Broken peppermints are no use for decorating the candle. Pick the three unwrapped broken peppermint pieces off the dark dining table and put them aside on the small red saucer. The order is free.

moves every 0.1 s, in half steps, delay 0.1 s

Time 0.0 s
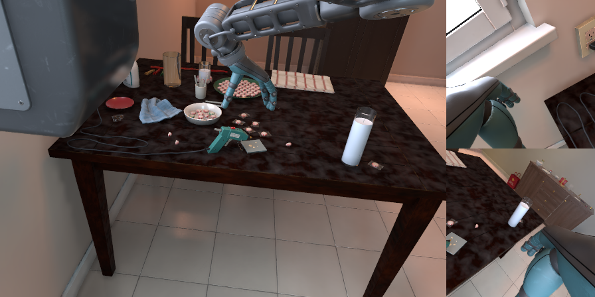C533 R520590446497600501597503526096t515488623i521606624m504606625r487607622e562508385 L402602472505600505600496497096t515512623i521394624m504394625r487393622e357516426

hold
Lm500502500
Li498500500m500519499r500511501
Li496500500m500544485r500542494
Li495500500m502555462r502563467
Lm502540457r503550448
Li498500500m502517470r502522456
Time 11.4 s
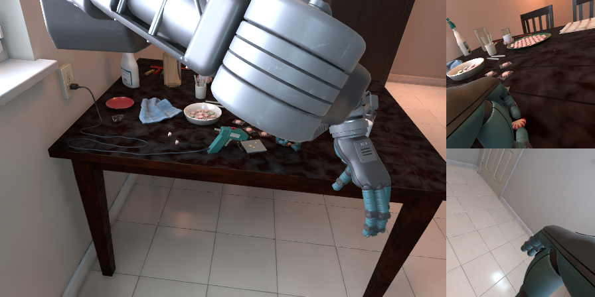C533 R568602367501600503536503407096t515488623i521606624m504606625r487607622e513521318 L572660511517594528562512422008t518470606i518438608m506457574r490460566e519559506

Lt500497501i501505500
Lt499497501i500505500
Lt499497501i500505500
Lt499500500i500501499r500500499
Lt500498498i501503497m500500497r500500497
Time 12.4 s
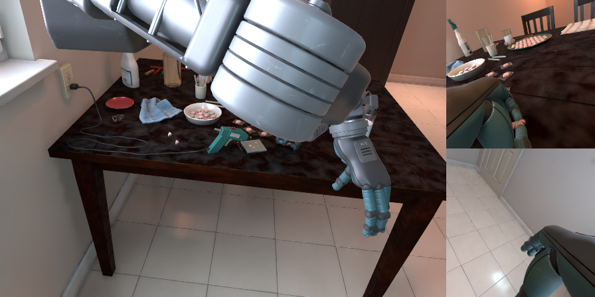C533 R568602367501600503536503407096t515488623i521606624m504606625r487607622e513521318 L571660511517594529562513423001t518466606i519444608m506456570r490460562e519559506

L487450515t499499499i500503499m500500497r500499498
L471442531
L454440546m500499500r500499500
L438448562m500500501
L431460569501500503500t500498499
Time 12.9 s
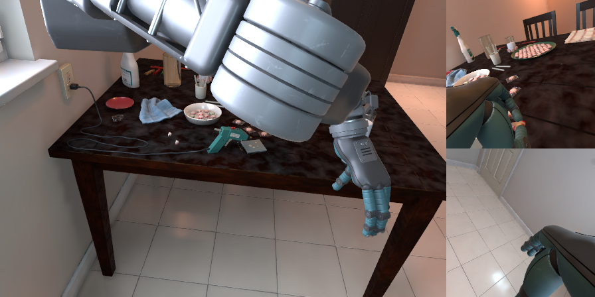C533 R568602367501600503536503407096t515488623i521606624m504606625r487607622e513521318 L565647517517594529562513423001t518466606i519444608m506456567r490459559e521550527

L433470566i501504498m500500499
L440474558t501496498i501505497r500499499
L454476546i501505498
L467480533t500498499i500504499
L483488517m500500501r500501501
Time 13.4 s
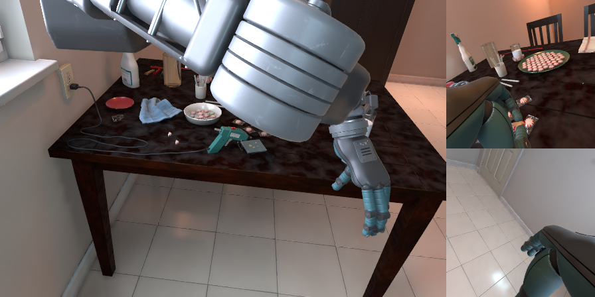C533 R568602367501600503536503407096t515488623i521606624m504606625r487607622e513521318 L549638533517594529562513422001t518466607i519444608m506456566r490458559e512541549

hold
Lt500497498
hold
B500500501
B500499507
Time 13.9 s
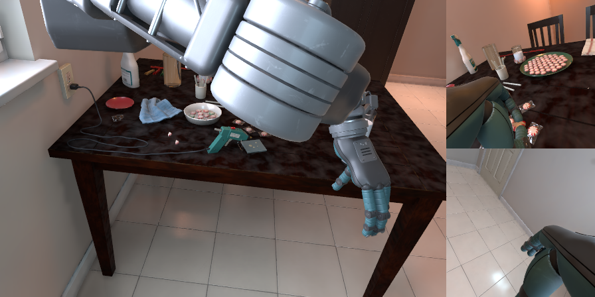C533 R568602367501600503536503407096t515488623i521606624m504606625r487607622e513521318 L547636535516594529562513423001t518466607i518444609m507456567r490459560e511540552

B499498518
B499497532
B500497545
B500496556
B499495565
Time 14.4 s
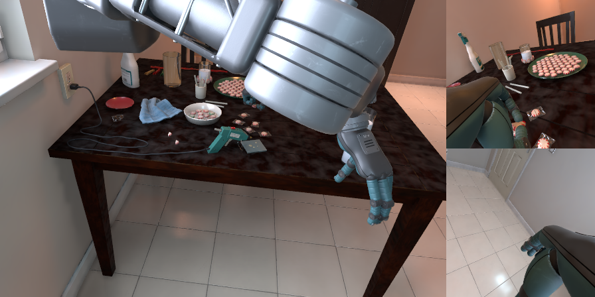C533 R574602377501600503544503410096t515488623i521606624m504606625r487607622e522521323 L538636542514594531568513428001t518466607i518444609m507456567r490459560e500540556

B498494572
B498494576
B498493577
B497494576
B497495573
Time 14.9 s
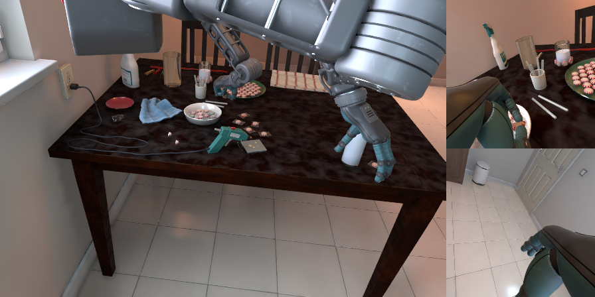C533 R585602409500600503566503425096t515488623i521606624m504606625r487607622e549521344 L507636560505594533585513448001t518466607i518444609m507456567r490459560e467540563

B497495568
B497495560
B498496549
B498498537
L502500501 B499499524
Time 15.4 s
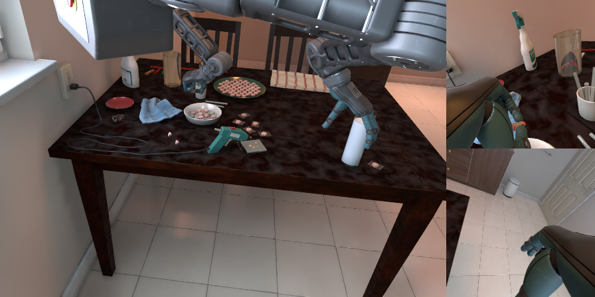C533 R586602441499600503583503444096t515488623i521606624m504606625r487607622e569521370 L474636568497594533595513471001t518466607i518444609m507456567r490459560e433540561

B500499511
hold
hold
hold
hold
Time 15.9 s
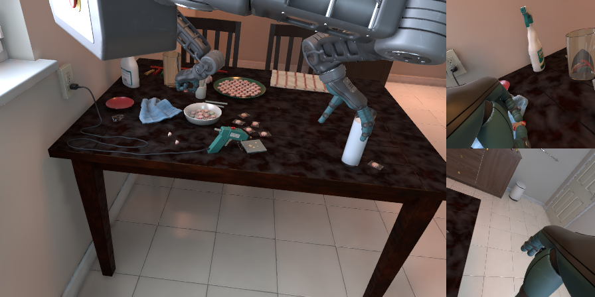C533 R586602445499600503584503446096t515488623i521606624m504606625r487607622e570521372 L470637568496594533596513474001t518466607i518444609m507456567r490459560e431540561

hold
hold
L482502502500494500500
L461504504499486497500
L437508507501480496500
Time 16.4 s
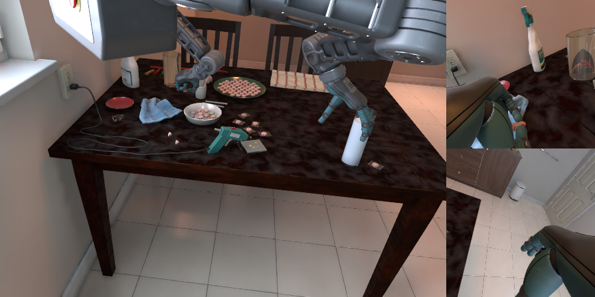C533 R586602445499600503584503446096t515488623i521606624m504606625r487607622e570521372 L469637568496594533596513475001t518466607i518444609m507456567r490459560e430540561

L425508507499476494500
L413508506499474494500
L405510507499470494500
L399512506500468493500
L398510503500466493500
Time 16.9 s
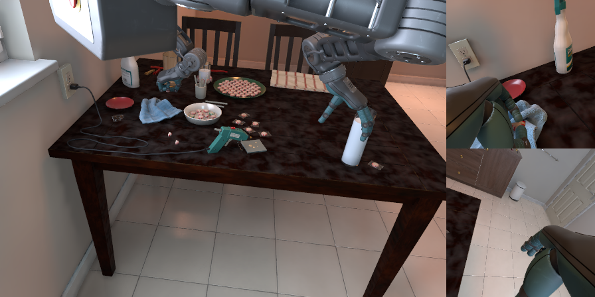C533 R586602445499600503584503446096t515488623i521606624m504606625r487607622e570521372 L448639570493595532600508497001t518466607i518444609m507456567r490459560e414537563

L398510500501466496500
L400510501501468496500
L402514498502468494500
L403514496502468494500
L413514496501472496500
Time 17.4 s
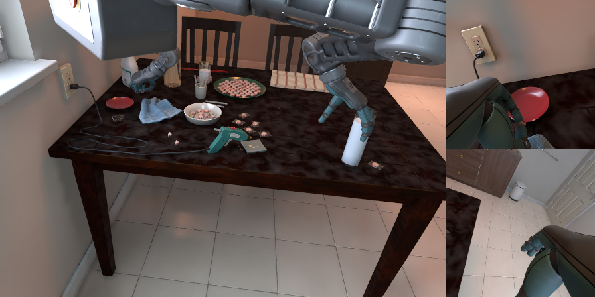C533 R586602445499600503584503446096t515488623i521606624m504606625r487607622e570521372 L421642571489595530596502527001t518466607i518444609m507456567r490459560e395532562

L426514495501476496500
L440512495502480497500
L456508497501484498500
L477506499
L493502500
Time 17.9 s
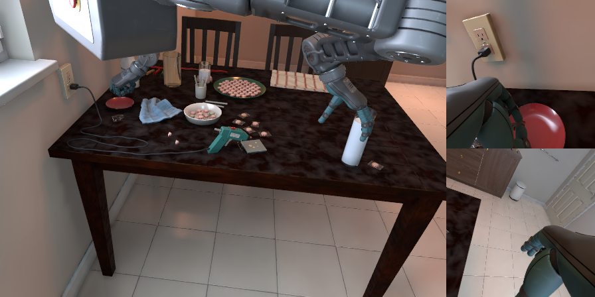C533 R586602445499600503584503446096t515488623i521606624m504606625r487607622e570521372 L403645570487595529588498547001t518466607i518444609m507456567r490459560e385528559

hold
hold
L492516512
L484534520
L481542524
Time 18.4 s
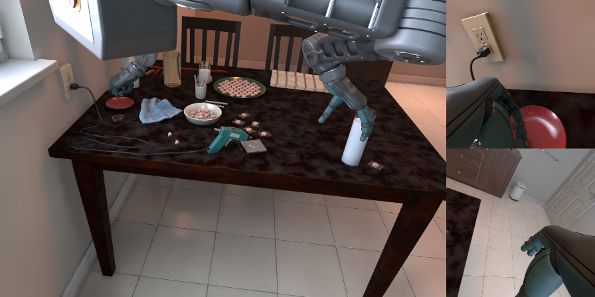C533 R586602445499600503584503446096t515488623i521606624m504606625r487607622e570521372 L401647570486595528588498547001t518466607i518444609m507456567r490459560e385528559

L484542520
L490538515
L493532507e520516502
L498522503
L501514503
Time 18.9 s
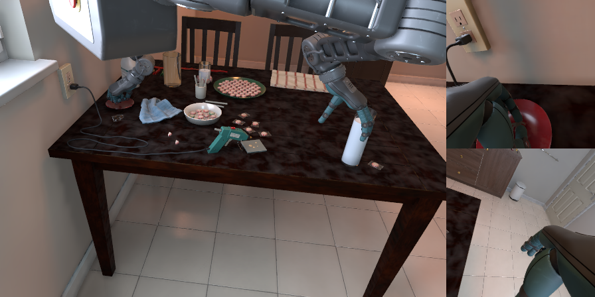C533 R586602445499600503584503446096t515488623i521606624m504606625r487607622e570521372 L397657575486595528588499547001t518466607i518444609m507456567r490459560e390534559

L498508499
hold
hold
Lt500499499i500502499
Lt499500500i500501500
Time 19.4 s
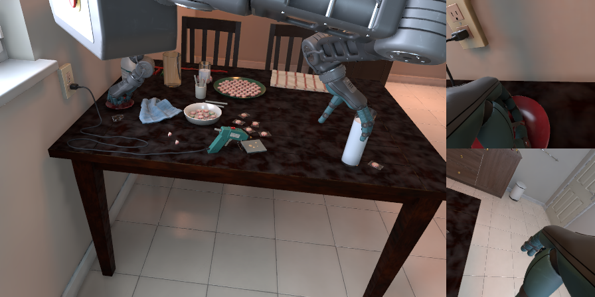C533 R586602445499600503584503446096t515488623i521606624m504606625r487607622e570521372 L397659575486595528588499547001t518466606i518444609m507456567r490459560e391535559

Lt500502500i500498500
Lt500505501i499496500
Lt500509502i499489499m500500502r500500502
Lt500505500i499492499r500501504
Lt500500499m500500505r500501504
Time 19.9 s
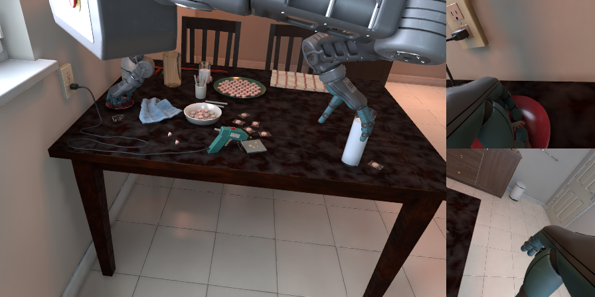C533 R586602445499600503584503446096t515488623i521606624m504606625r487607622e570521372 L397659575486595528588499547009t518471607i518439609m507456568r490459560e391535559

Lm500500505r500501504
L503496499i500501500
L504486498
L509474494498500499500m500500501
L515464486496500499500
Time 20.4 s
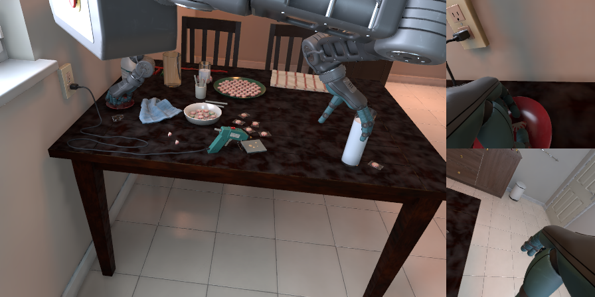C533 R586602445499600503584503446096t515488623i521606624m504606625r487607622e570521372 L398658575486595528588499547011t518471606i517435608m507456573r490460566e391534559

L529460476493502500500
L544458465488502499500
L559460453487504498500
L569466443484504499500
L576476436481504499500
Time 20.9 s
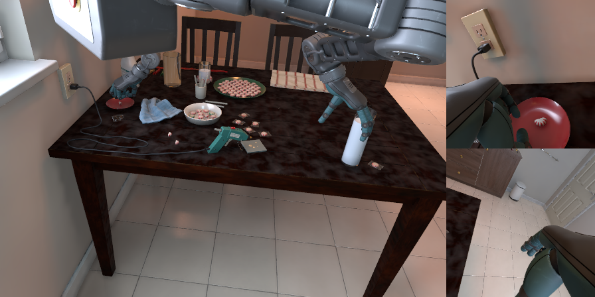C533 R586602445499600503584503446096t515488623i521606624m504606625r487607622e570521372 L407648567488597521589501546010t518471606i517435608m507456574r490460566e388530560

L579482435482504498500
L577488434482504498500
L575492433482504498500e546520507
L576496431481504496500e556522507
L576500431481504496500
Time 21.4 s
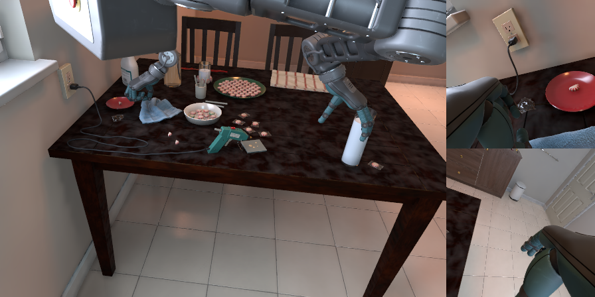C533 R586602445499600503584503446096t515488623i521606624m504606625r487607622e570521373 L427643549490599506591507541010t518471606i517435608m507456574r490460566e397534562

L575502430482504498500
L573504429482504498500
L573504429481504496500
L572506428481504496500
L570508427483504496500
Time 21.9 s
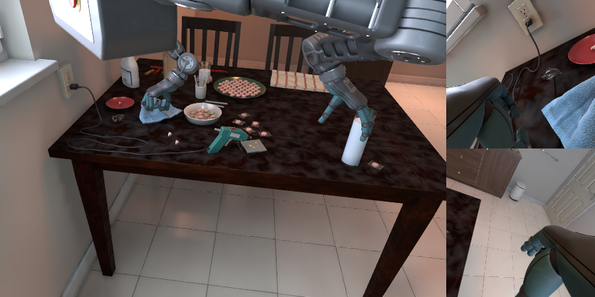C533 R586602445499600503584503446096t515488623i521606624m504606625r487607622e570521373 L447644530493599489593511536010t518471606i517435608m507456574r490460566e412542561

L568508426483504496500
L563508429483502496500
L556506436485502497500
L545504446488502496500
L534504458491502496500
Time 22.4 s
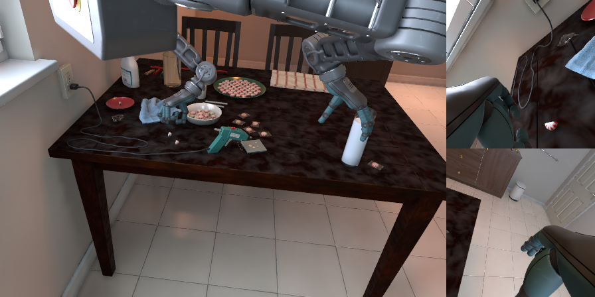C533 R586602445499600503584503446096t515488623i521606624m504606625r487607622e570521373 L464646510495597475594513532010t518471606i517435608m507456574r490460566e427551556

L521504473494502498500
hold
L501500498498500499500
hold
L500500500
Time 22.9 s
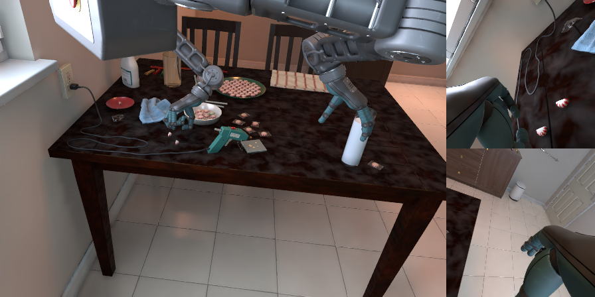C533 R586602445499600503584503446096t515488623i521606624m504606625r487607622e570521372 L469646504496595470595513530010t518471606i517435608m507456574r490460566e431554553

L499514497t500503500i500497499
L495540497
L493556495i500498500
L493554495
L497542498
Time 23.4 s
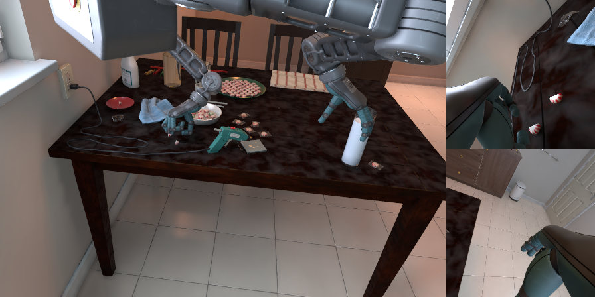C533 R586602445499600503584503446096t515488623i521606624m504606625r487607622e570521372 L469653503496595470595513530014t518474606i517432607m507456574r490460566e432557551

L498530499
L500518500
Lt499500500
hold
hold
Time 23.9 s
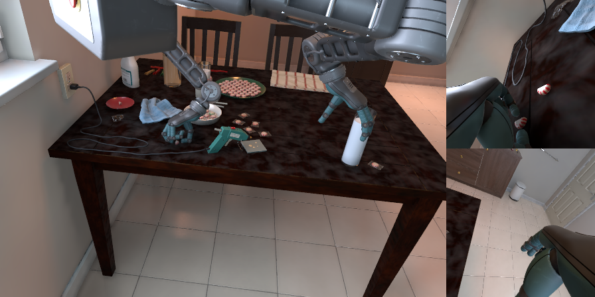C533 R586602445499600503584503446096t515488623i521606624m504606625r487607622e570521372 L468660503496595470595513530014t517473605i517432608m507456574r490460566e434560548

Lt500496501i500505500
hold
Li501505500
Lt501498501i501505500
Lt501498500i501505500
Lt500502500i500505500
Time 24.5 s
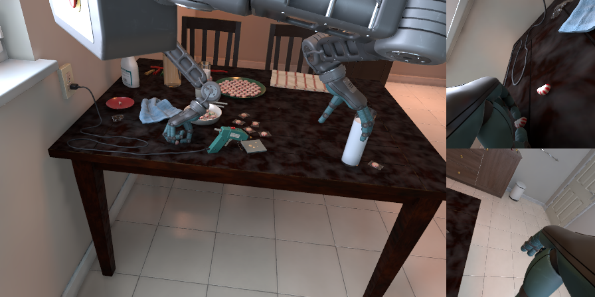C533 R586602445499600503584503446096t515488623i521606624m504606625r487607622e570521372 L468660503496595470595513530007t517469606i518438608m507456574r490460566e434560548

Lt500503500i500505500
Li500505500
Li501505500
Lt500499500i500501499
Lt501497500i501502498m500500498r500499498
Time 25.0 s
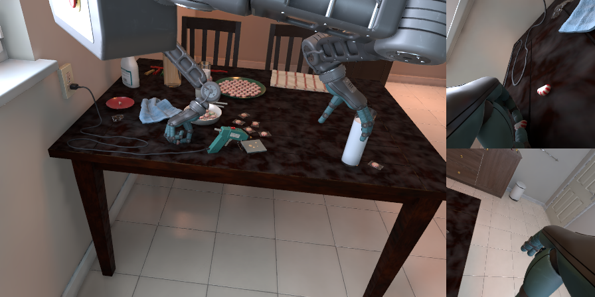C533 R586602445499600503584503446096t515488623i521606624m504606625r487607622e570521372 L468660503496595470595513530004t517471606i519446609m507456574r490460566e433560548

Lm500500497r500500497
L499496502m500500497r500500497
L496486502t500498499i500504498m500500497r500500497
L492472509502500501500t500499499i500503499m500500497
L485460519506498502500m500500497r500499498e483470527
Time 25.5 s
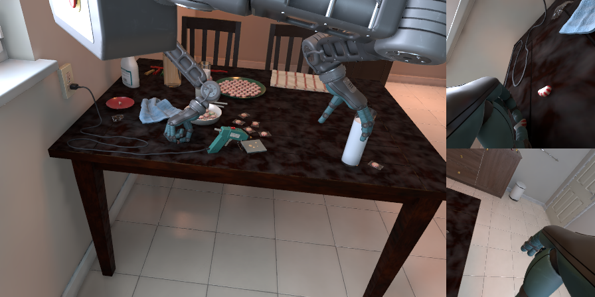C533 R586602445499600503584503446096t515488623i521606624m504606625r487607622e570521372 L468659503496595470595513530002t518468606i519446608m507456571r490460562e433559548

L470452533511496502500
L454450546514496505500
L439456560517494507500
L432466570520492506500
L426476575523492506500
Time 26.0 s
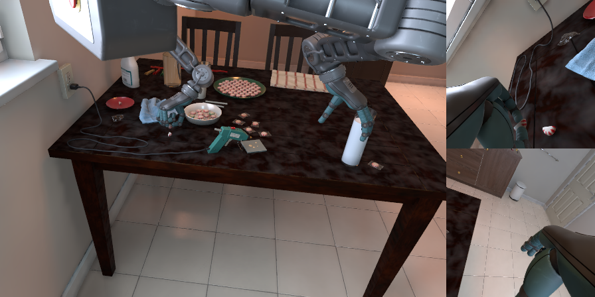C533 R586602445499600503584503446096t515488623i521606624m504606625r487607622e570521372 L457646515494598482593512535003t518469606i519446608m507456568r490459560e419547559

L422484578523494506500
L421492576523494506500
L422496575523492506500
L422500575521492505500
L421504576521492505500
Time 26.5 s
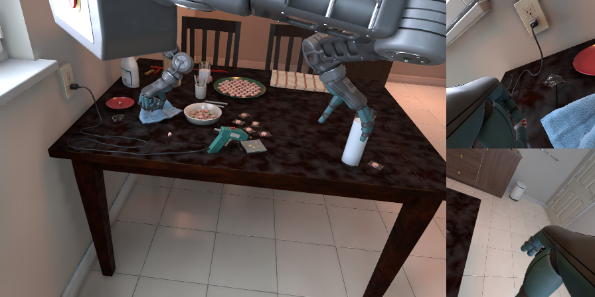C533 R586602445499600503584503446096t515488623i521606624m504606625r487607622e570521372 L438643534491600500590509543003t518469606i519446608m507456568r490459560e405539562

L419506575521492505500
L420508574524494504500
L423508566522494503500
L430508559519494504500
L442506550516494501500
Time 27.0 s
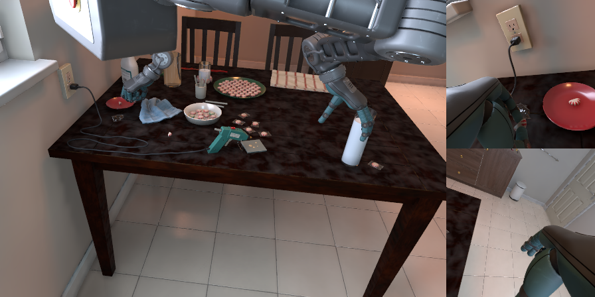C533 R586602445499600503584503446096t515488623i521606624m504606625r487607622e570521372 L417645554487597518587502550003t518469606i519446608m507456568r490459560e392532561

L454506539512496501500
L469504524509498501500
L486502510
hold
hold
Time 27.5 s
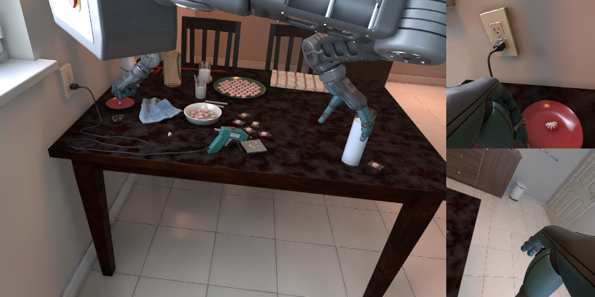C533 R586602445499600503584503446096t515488623i521606624m504606625r487607622e570521372 L406646564485595527585498553003t518469606i519446608m507456568r490459560e386529560

hold
L492516512e512504504
L482534522
L480542525
L480542518
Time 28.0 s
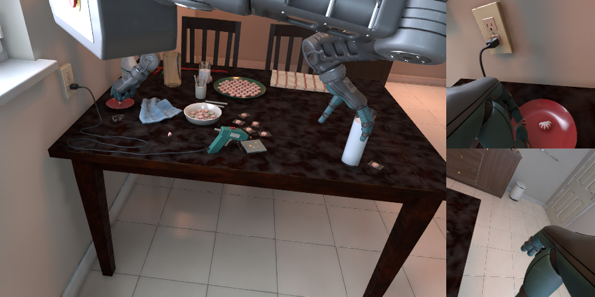C533 R586602445499600503584503446096t515488623i521606624m504606625r487607622e570521372 L404650567485595527585498553003t518469606i519446608m507456568r490459560e388530560

L486538513
L493532510
L497524505
L499514502
L500508500
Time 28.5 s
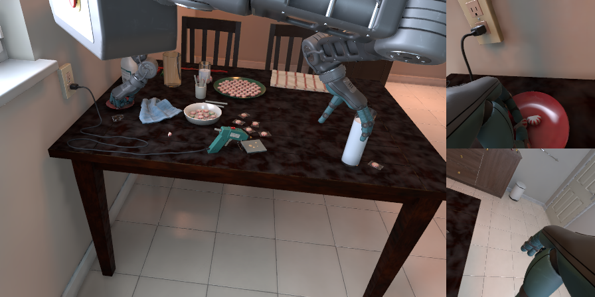C533 R586602445499600503584503446096t515488623i521606624m504606625r487607622e570521372 L401659569485595527585499553002t518469606i519446608m507456568r490459560e392535560

L500504500
hold
Lt499498499
Li500502499
Lt500499500i500501500
Lt500502500i500499500
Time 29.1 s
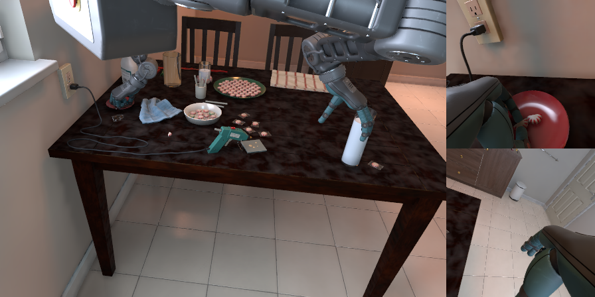C533 R586602445499600503584503446096t515488623i521606624m504606625r487607622e570521372 L401659569485595527585499553002t518468606i519446608m507456568r490459560e392536560

Lt500504502i500497500
Lt500506501i500495499
Lt499507500i499490500m500500502r500500502
Lt499506499i499492500m500500505r500501505
Lt499505499m500500505r500501506
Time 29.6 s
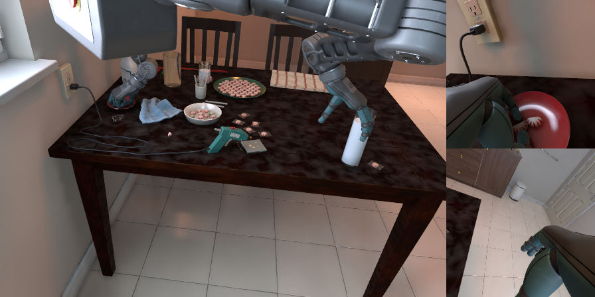C533 R586602445499600503584503446096t515488623i521606624m504606625r487607622e570521372 L401659570485595527585499553013t517475607i518438608m507456569r490459561e393536560

L501500498m500500504r500501505
L502494497t500497500r500500503
L506482495r500499501
L514468490500504500500t500496500
L524456483499508502500t500499500i500501500
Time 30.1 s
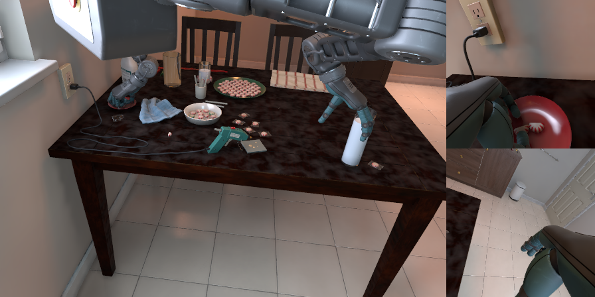C533 R586602445499600503584503446096t515488623i521606624m504606625r487607622e570521372 L403655568485595527586499552013t517474606i518435608m507456574r490460566e391534560

L543452469495514504500t500498499i500504498m500500499r500500498
L558456458492520504500t500499500i500501499m499500500r500500499
L573464446492522504500t500498500i499499500
L581474439492524504500m500500501r500500501
L586484435491526506500i500499501e562526509
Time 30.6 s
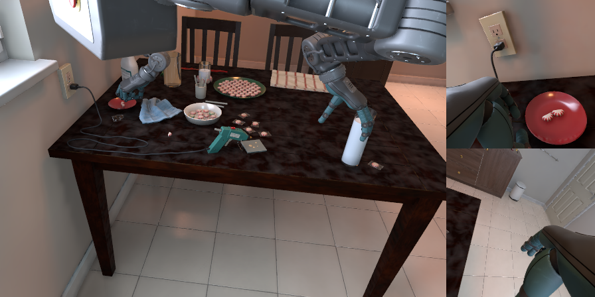C533 R586602445499600503584503446096t515488623i521606624m504606625r487607622e570521372 L416645558486596525592504538010t517472606i518436607m506456574r490460565e392532561

L585492432491526506500e573532507
L583498429492526504500e578536500
L580502426492526504500
L578506425492524504500
L577508424491524503500
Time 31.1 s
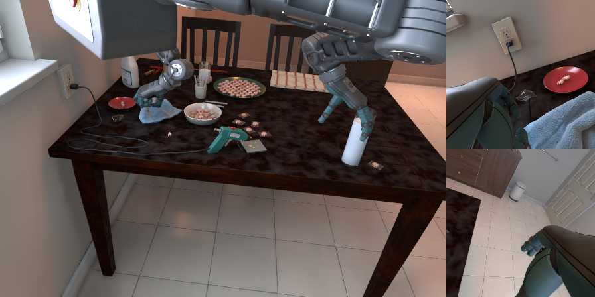C533 R586602445499600503584503446096t515488623i521606624m504606625r487607622e570521373 L438644539487597521598510515010t517471606i518435608m506456574r490460566e411541561

L572508421491526503500
L567510420492526502500
L559510424494522501500
L548508431494520501500
L534506443494516501500
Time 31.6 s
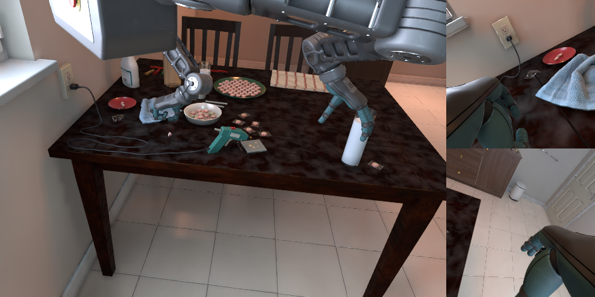C533 R586602445499600503584503446096t515488623i521606624m504606625r487607622e570521373 L456646519489598517599513492010t517471606i518435608m506456574r490460566e431552554

L522504457496512502500
L511502476
hold
hold
hold
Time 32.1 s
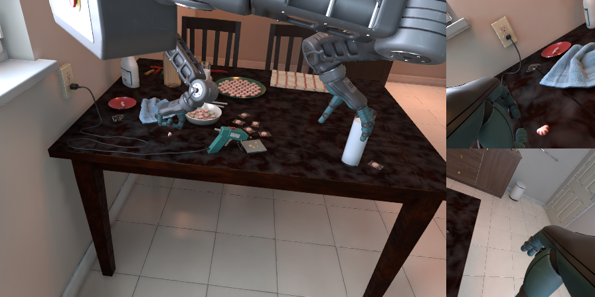C533 R586602445499600503584503446096t515488623i521606624m504606625r487607622e570521373 L460647511489598515598514485010t517471606i518435608m506456574r490460566e439556549

L501518513500498500500t500503501i499497500
L497536525500496500500
L495544528500494500500t500502500
L496540524500494500500
L499536516
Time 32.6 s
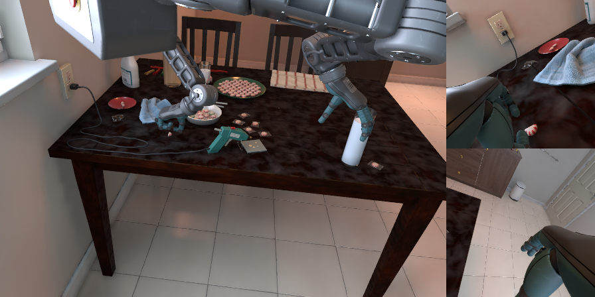C533 R586602445499600503584503446096t515488623i521606624m504606625r487607622e570521372 L460654515488598515598514488014t517473607i517432608m506456574r490460566e438557548

L500530510
L501522503
L500514500
L500508500
hold
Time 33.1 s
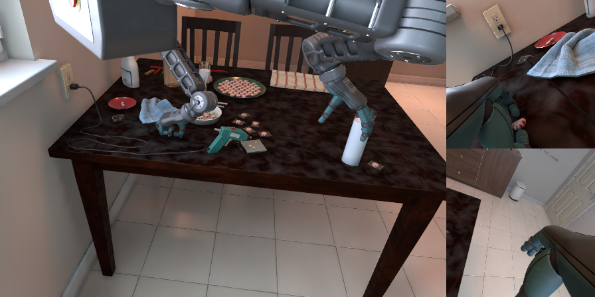C533 R586602445499600503584503446096t515488623i521606624m504606625r487607622e570521372 L460660517488598515598514489013t517473606i517432608m506456574r490460566e439560546

Lt500501501
hold
L497502501500500500500t501496502i501505500
Lt501496501
Li501505500
Lt500498500i500505499
Li500505500
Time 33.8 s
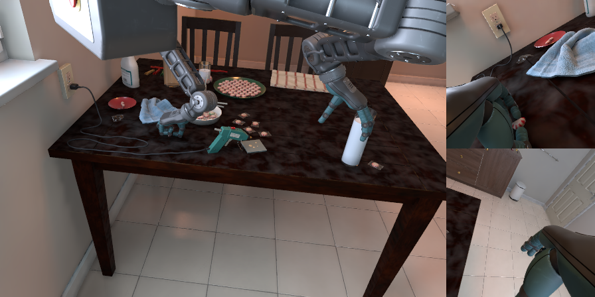C533 R586602445499600503584503446096t515488623i521606624m504606625r487607622e570521373 L460660517489598515599513489007t518469606i518438608m506456574r490460566e439560546

Lt500498501i501505500
Lt500497500i501505500
Lt500497501i501505500
Lt500501500i500501499
Lt500499499i500502498m500500498r500500498
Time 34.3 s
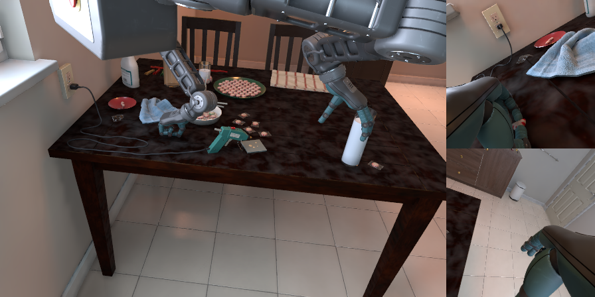C533 R586602445499600503584503446096t515488623i521606624m504606625r487607622e570521373 L460660517489598515598513489001t518466606i519444609m506456574r490460566e439560546

Lt500498498i500503497m500500497r500500497
L497492501t500496499m500500497r500500497
L495480504i500504499m500500497r500500497
L490466515501496498500i501504499m500500497r500500497
L481456524503492499500m500500497r500500497
